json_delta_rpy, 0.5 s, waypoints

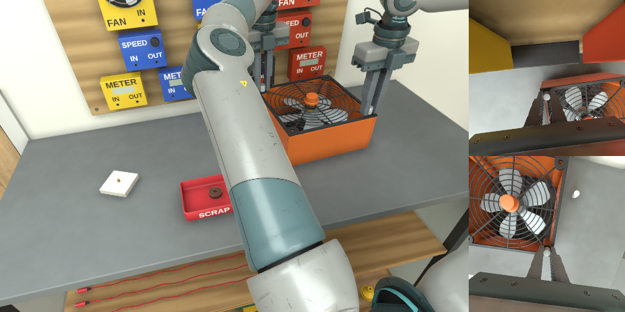R 558 -110 118, 0 0 -100, 5 -100 0, 16. L 754 106 119, 1 0 -100, 4 -100 0, 16. Base. Camera 3 355 546, 74 -15 -66, -24 -97 -5

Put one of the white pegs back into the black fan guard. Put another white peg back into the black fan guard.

{"right": {"position": {"x": 0.1, "y": 0.3, "z": 0.5}, "rotation": {"roll": -0.2, "pitch": 0.1, "yaw": 0.0}, "grip": 0.00}, "left": {"position": {"x": -0.4, "y": 0.1, "z": 1.5}, "rotation": {"roll": 0.0, "pitch": 0.4, "yaw": 0.1}, "grip": 0.00}, "base": {"forward": 0.0, "left": 0.2, "turn_left": 0.0}}
